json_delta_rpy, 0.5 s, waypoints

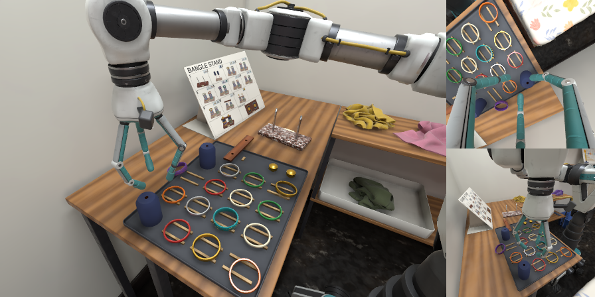R 580 158 167, -1 0 -100, 88 48 -1, 49, tips 0 -32 199, 26 15 198, -26 15 198. Camera 270 389 485, 42 -71 -56, -85 -52 1

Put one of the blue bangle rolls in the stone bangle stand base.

{"arm": {"position": {"x": 33.9, "y": 2.4, "z": -49.2}, "rotation": {"roll": 0.2, "pitch": -0.4, "yaw": -7.7}, "grip": 0.38, "thumb": {"thumb_x": 0.0, "thumb_y": -6.9, "thumb_z": 1.1}, "index": {"index_x": 7.9, "index_y": 4.4, "index_z": 1.5}, "middle": {"middle_x": -7.9, "middle_y": 4.4, "middle_z": 1.5}}}
